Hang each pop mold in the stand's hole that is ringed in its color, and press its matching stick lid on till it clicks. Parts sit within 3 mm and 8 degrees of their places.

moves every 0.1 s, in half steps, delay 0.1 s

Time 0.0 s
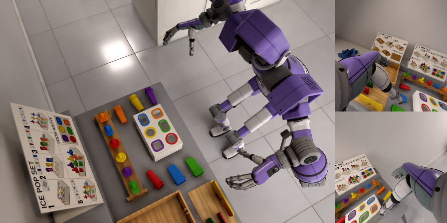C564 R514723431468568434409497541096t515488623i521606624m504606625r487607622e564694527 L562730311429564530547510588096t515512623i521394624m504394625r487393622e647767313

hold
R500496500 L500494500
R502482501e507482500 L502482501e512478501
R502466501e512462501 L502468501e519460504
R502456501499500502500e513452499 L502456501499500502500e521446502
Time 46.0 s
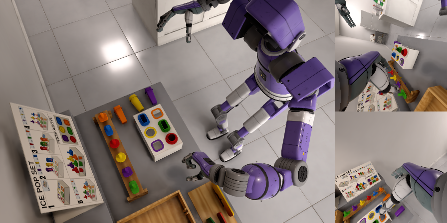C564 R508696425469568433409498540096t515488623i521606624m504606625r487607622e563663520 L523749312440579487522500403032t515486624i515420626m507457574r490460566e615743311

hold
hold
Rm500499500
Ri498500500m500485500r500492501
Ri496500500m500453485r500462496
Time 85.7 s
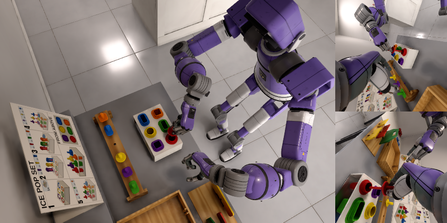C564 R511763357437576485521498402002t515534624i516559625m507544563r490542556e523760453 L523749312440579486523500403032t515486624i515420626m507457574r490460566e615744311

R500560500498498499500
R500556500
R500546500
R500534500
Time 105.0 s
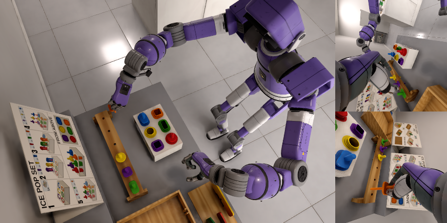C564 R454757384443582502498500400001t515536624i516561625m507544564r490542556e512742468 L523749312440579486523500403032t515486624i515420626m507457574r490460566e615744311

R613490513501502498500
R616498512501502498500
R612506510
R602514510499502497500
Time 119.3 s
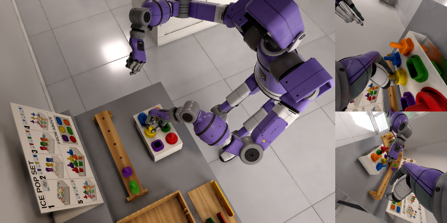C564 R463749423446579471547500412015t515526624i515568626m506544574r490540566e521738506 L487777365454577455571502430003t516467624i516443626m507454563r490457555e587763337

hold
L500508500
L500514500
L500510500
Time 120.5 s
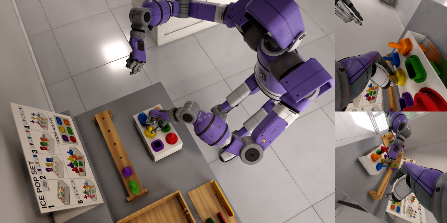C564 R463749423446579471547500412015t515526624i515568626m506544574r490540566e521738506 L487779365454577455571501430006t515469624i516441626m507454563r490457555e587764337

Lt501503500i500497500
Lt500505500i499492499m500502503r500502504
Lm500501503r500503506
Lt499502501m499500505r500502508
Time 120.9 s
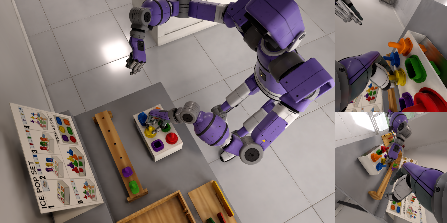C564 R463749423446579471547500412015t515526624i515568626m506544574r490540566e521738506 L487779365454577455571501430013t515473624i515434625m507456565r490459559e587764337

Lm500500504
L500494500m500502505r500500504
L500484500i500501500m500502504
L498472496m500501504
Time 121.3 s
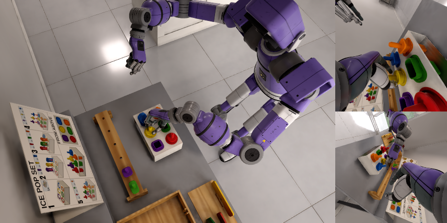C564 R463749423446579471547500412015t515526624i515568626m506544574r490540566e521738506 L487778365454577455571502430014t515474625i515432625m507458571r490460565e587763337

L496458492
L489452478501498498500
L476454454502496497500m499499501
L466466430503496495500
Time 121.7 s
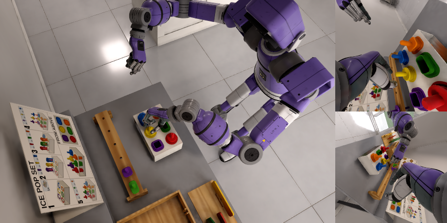C564 R463749423446579471547500412015t515526624i515568626m506544574r490540566e521738506 L484768360456577455572501431014t515474625i515432625m506458573r490460566e583758335

L458480410503496495500m500499501
L453498399503494495500
L451510395505494496500
L454522405504494498500
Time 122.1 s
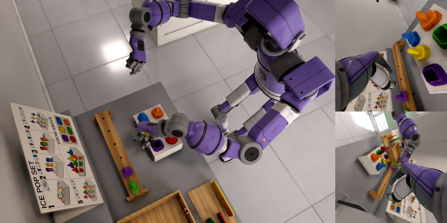C564 R463749423446579471547500412015t515526624i515568626m506544574r490540566e521738506 L474767339461581456575500434014t515474625i515433625m507457574r490460566e579749334

L459532415502494497500
L469534432502494497500
L479526456
L490518476500498500500
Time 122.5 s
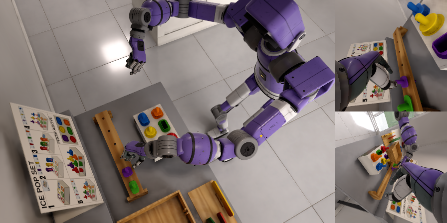C564 R463749423446579471547500412015t515526624i515568626m506544574r490540566e521738506 L467774324464583456577500437014t515474625i515433625m507457574r490460566e573744337

L496508492
hold
hold
hold
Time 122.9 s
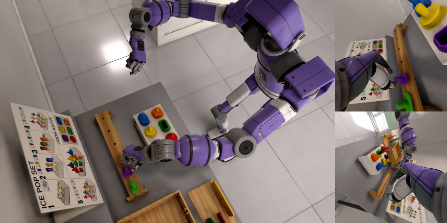C564 R463749423446579471547500412015t515526624i515568626m506544574r490540566e521738506 L467775323464583456578500437014t515474625i515433625m507457574r490460566e573743338

L499508497t500502499i500498500
L496514495
L495524494
L493530493
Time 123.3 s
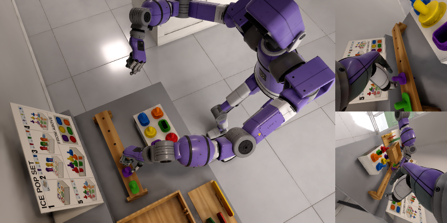C564 R463749423446579471547500412015t515526624i515568626m506544574r490540566e521738506 L466778322464583456578500437017t515476624i515431625m507457574r490460566e572744339

L494532491
L493526493
L496518495
L497510498
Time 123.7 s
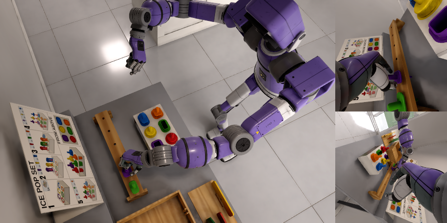C564 R463749423446579471547500412015t515526624i515568626m506544574r490540566e521738506 L465783320464583456578500437017t515476624i515431625m507457574r490460566e570744341

L498504499
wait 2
Lt500496500i500504500
hold
Lt500496500i500504500
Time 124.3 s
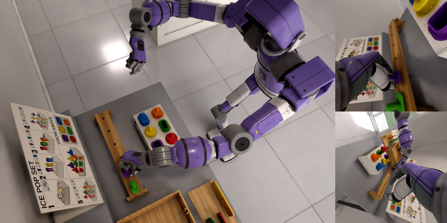C564 R463749423446579471547500412015t515526624i515568626m506544574r490540566e521738506 L464784320464583456578500437014t515474624i515433625m507457574r490460566e570744341

Lt500497500i500505500
Lt500497500
Lt500497500i500505500
Lt500497500i500505500
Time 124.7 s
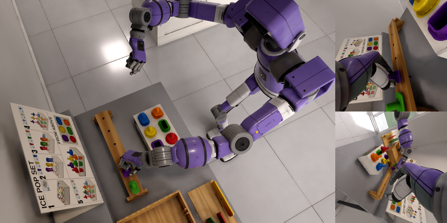C564 R463749423446579471547500412015t515526624i515568626m506544574r490540566e521738506 L464784320464583456578500437008t515470624i515438625m507457574r490460566e570744341

Lt500497500i501505500
Lt500497501i500501500
Lt500499500i500503499
Lt500495498i501508497m500500499r500500499
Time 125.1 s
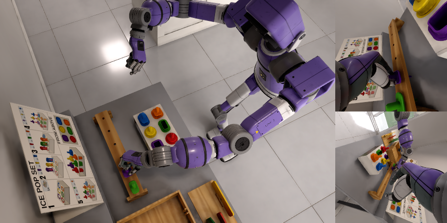C564 R463749423446579471547500412015t515526624i515568626m506544574r490540566e521738506 L464784320464583456578500437004t515468625i516440626m507457574r490460566e570744341

Lt501490496i502513495m500500497r500500497
L500496500t501488496i502513496
L500486500m500500497r500500497
L500466500m500500497r500500497
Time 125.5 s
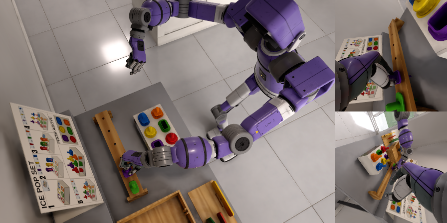C564 R463749423446579471547500412015t515526624i515568626m506544574r490540566e521738506 L464783320464583456578500437003t515467624i516442625m507456571r490460563e570743341

L500444500m500500497
L507426505m500500497r500500497
L517416514
L533420530m500500497r500499497
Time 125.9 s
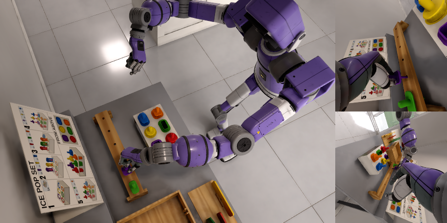C564 R463749423446579471547500412015t515526624i515568626m506544574r490540566e521738506 L465770321464582456578500437003t515467624i516443625m507456568r490460559e571740337

L552432551498498499500e540510460
L570454568m500500497
L580474577501498498500r500499499
L583492580
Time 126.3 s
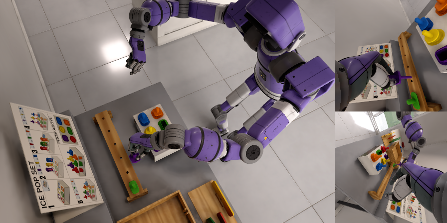C564 R463749423446579471547500412015t515526624i515568626m506544574r490540566e521738506 L478757333465582455578500438003t515467624i516443625m507456564r490459557e581745329

L578508574501498498500m500499498r500499499
L564518562501498498500
L542520541501498498500
L523516523
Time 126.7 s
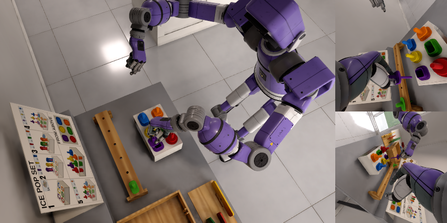C564 R463749423446579471547500412015t515526624i515568626m506544574r490540566e521738506 L494758347465582454579500439003t515467624i516443625m507455562r490457556e588751327

hold
hold
L500500500
hold
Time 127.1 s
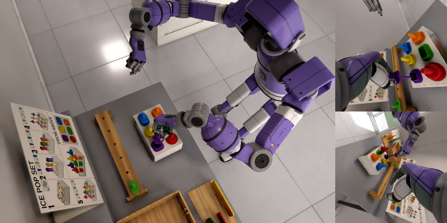C564 R463749423446579471547500412015t515526624i515568626m506544574r490540566e521738506 L496760349466582454579499439003t515467624i516443625m507455562r490457556e589752327

L500504500
L499514502502502501500
L499532502
L499548502502502501500
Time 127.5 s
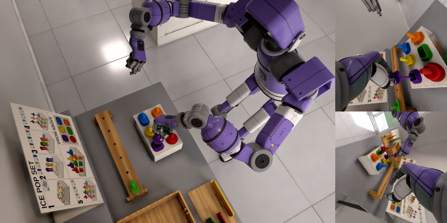C564 R463749423446579471547500412015t515526624i515568626m506544574r490540566e521738506 L495763349465582455579500439003t515467624i516443625m507455562r490457556e590754327

L497558501502502501500
L498560499
L501552498
L501538498
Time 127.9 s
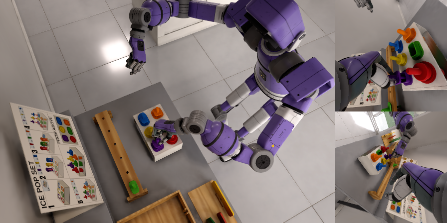C564 R463749423446579471547500412015t515526624i515568626m506544574r490540566e521738506 L495776349464583456578501438003t515467624i516443625m507455562r490457556e594760328

L500524500
L502514501
L500506500
hold
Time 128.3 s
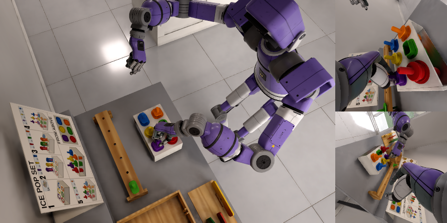C564 R463749423446579471547500412015t515526624i515568626m506544574r490540566e521738506 L495779350464582456578501438003t515467624i516443626m507455562r490457556e595761329

hold
L500510500
L500514500t503488497
L500516500
L501518498
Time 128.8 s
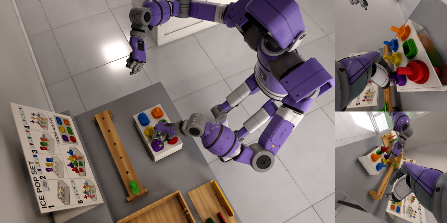C564 R464749423446579471547500412015t515526624i515568626m506544574r490540566e521738506 L495779350464582456578502438003t514467624i516443626m507455562r490457556e595762329

hold
hold
L498504499
L498494499
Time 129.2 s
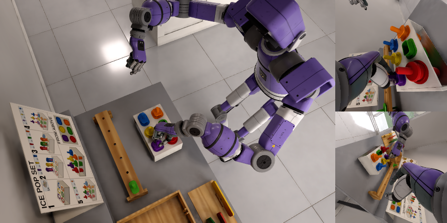C564 R464749423446579471547500412015t515526624i515568626m506544574r490540566e521738506 L495779350463582456578502438003t514467624i516442626m507455562r490457556e595762329

L498490499
L500486500
hold
L500496500
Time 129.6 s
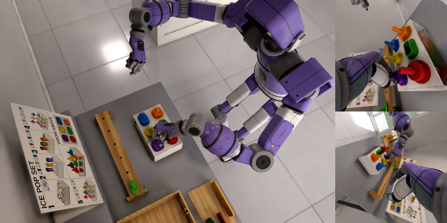C564 R463749423446579471547500412015t515526624i515568626m506544574r490540566e521738506 L495777350464583456578501438003t516467624i516442626m507455562r490457556e595761329

hold
hold
L500508500
L500514500
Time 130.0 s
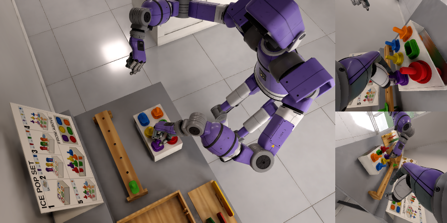C564 R463749423446579471547500412015t515526624i515568626m506544574r490540566e521738506 L495777349464583456578501438003t516467624i516442626m507455562r490457556e595761329

L500512500
hold
hold
hold
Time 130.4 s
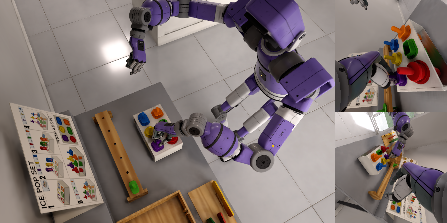C564 R463749423446579471547500412015t515526624i515568626m506544574r490540566e521738506 L495779350464583456578501438005t516468624i516441626m507455562r490457556e595761329

Lt501494498i501506498
Lt501500500i500501500
Lt500501500i500499500
Lt500502500i500499500
Lt500502500i500498500
Lt500503500i499497500
Lt500505500i499492499m500501504r500501504
Lt500503500r500502506
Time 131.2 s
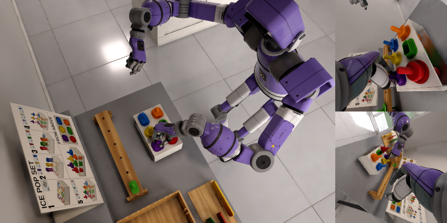C564 R463749423446579471547500412015t515526624i515568626m506544574r490540566e521738506 L495779349464583456578501438010t515472624i515437626m507455563r490458557e595761329

Lt500502500i500496500m500501507r500502507
Lr500501505
L500494500r500500504
L500484500m499500502
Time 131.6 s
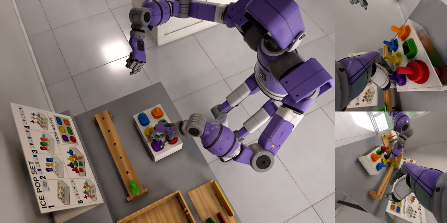C564 R463749423446579471547500412015t515526624i515568626m506544574r490540566e521738506 L495779349464583456578501438014t515473624i515432626m507457570r490460564e595761329

L499470497500502500500m499500502
L496458492m500500502
L490452476499502502500m500500502
L479456454497502501500m500500502
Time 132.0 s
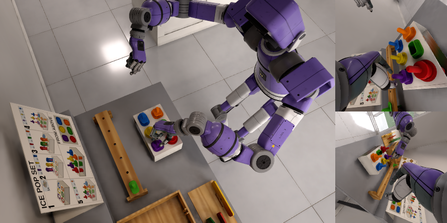C564 R463749423446579471547500412015t515526624i515568626m506544574r490540566e521738506 L494770347463582456578501437014t515473624i515432626m506457572r490459565e593757327

L467466428496504502500m500500502
L458484413496506502500
L455498400496504502500
L454512398497504505500
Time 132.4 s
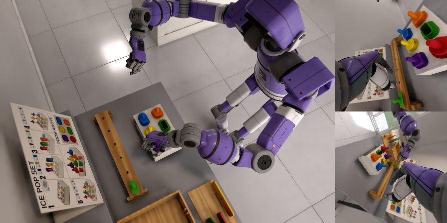C564 R463749423446579471547500412015t515526624i515568626m506544574r490540566e521738506 L485766328461581455576500434014t515473624i515432626m506457574r490459566e589750325

L457526407497506505500
L460534414495504504500
L470532435495504504500
L479528456
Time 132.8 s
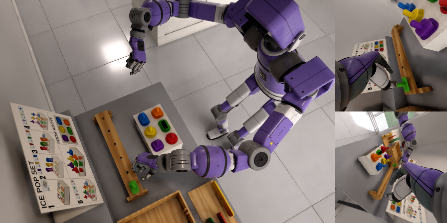C564 R463749423446579471547500412015t515526624i515568626m506544574r490540566e521738506 L477772310457578455573500432014t515473624i515432626m506457574r490459566e583746328

L489518478
L496508492497500501500
hold
hold
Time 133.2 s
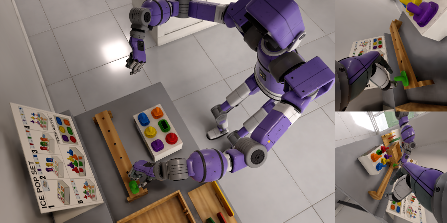C564 R463749423446579471547500412015t515526624i515568626m506544574r490540566e521738506 L475774307457578454573500431014t515473624i515432626m506457574r490459566e582745329

L499508497t500502500i500498500
L498516496
L495526494
L493532493
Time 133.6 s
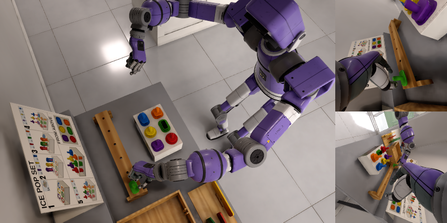C564 R463749423446579471547500412015t515526624i515568626m506544574r490540566e521738506 L474778306457578454573500431016t515475624i515431626m506457574r490459566e581746330

L493532493
L492526494
L495518494
L497510498
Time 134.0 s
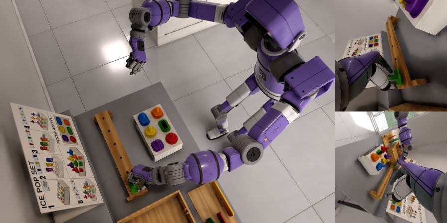C564 R463749423446579471547500412015t515526624i515568626m506544574r490540566e521738506 L473784305457578454573500431017t515475624i515431626m506457574r490459566e578746332

L498504499
hold
hold
Lt500498500i500504500
Lt500495500i500506500
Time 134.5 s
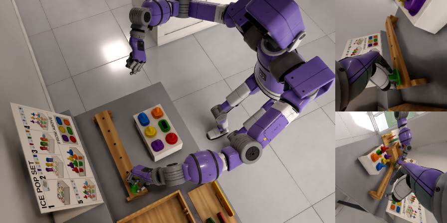C564 R463749423446579471547500412015t515526624i515568626m506544574r490540566e521738506 L473784304457578454573500431016t515475624i515431626m506457574r490459566e578746333

Li500506499
Lt500496500i500506499
Lt500496500i500505500
hold
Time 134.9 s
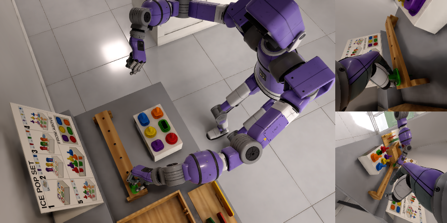C564 R463749423446579471547500412015t515526624i515568626m506544574r490540566e521738506 L473784304457578454573500431006t515469624i515439625m506457574r490459566e578746333

Lt500497500i501504500
Lt500496500i500500499
Lt499500500i500501500
Lt500496499i501506499m500500499
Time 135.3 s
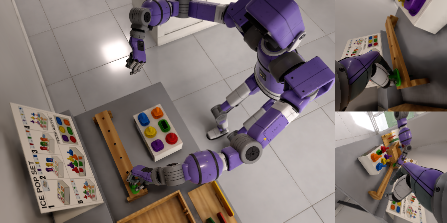C564 R463749423446579471547500412015t515526624i515568626m506544574r490540566e521738506 L473784304457578454573500431004t515467624i516439625m506457574r490459566e578746333

Lt501492497i502512496m500500497r500500497
Lt501488496i502514495
Lm500500497r500500497
L501492498t501488496m500500497r500500497
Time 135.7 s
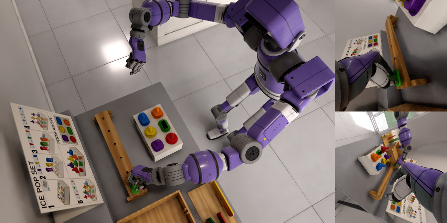C564 R463749423446579471547500412015t515526624i515568626m506544574r490540566e521738506 L473784304457578454573500431002t515467624i516442625m507457571r490459562e578746333

L500478500m500500497
L500456500m500500497r500500497
L501438503
L505424511m500500497r500499497
